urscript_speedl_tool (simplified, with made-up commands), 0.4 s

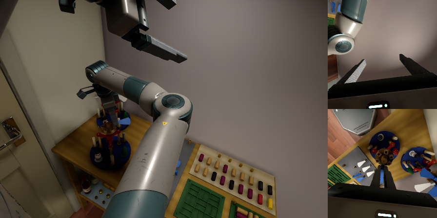R -155 579 585, 16 98 6, -38 0 92, 12. L 37 106 416, 69 44 58, -24 -61 75, 128. Base. Camera 1610, 8 63 77, 99 -12 0

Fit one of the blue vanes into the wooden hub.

right: speedl(in_tool([0.006, 0.000, 0.024, 0.00, 0.00, 0.00]), a=5)
right: rq_move(255)
left: speedl(in_tool([0.000, 0.000, 0.000, 0.00, 0.00, 0.00]), a=5)
left: rq_move(0)
set_base([0.000, 0.000, 0.000])
